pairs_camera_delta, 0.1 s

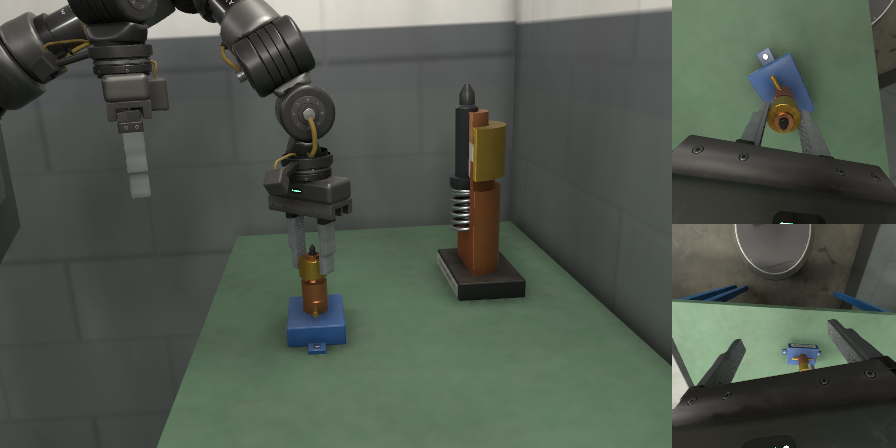R -236 -56 744, 5 96 28, -32 -25 91, 110. L -32 52 867, 4 96 28, -79 -14 60, 39. Base. Camera 1246, -5 -96 -28

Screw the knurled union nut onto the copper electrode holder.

R: position x=+0 y=+0 z=+0 | L: position x=+0 y=+0 z=-1 rotation rx=+0.6 ry=+13.1 rz=+3.8 grip=+15 | base forward=+0 left=+0 turn_left=+0.0
